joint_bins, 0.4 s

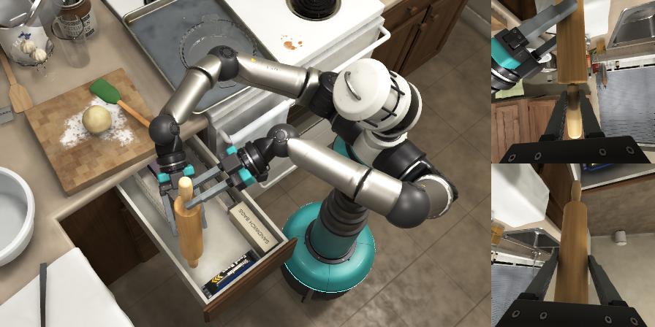R joints 111 50 -99 79 140 -59 -48, 526 -108 422, 30 77 -57, -93 36 0, 57. L joints 140 7 -106 90 -112 62 -95, 520 -110 572, 93 -19 -32, 21 98 1, 21. Torso joints 208. Camera 744 295 1585, -32 -34 -88, -78 63 4

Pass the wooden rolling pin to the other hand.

128 128 128 128 128 128 128 151 128 128 128 127 128 128 128 147 128
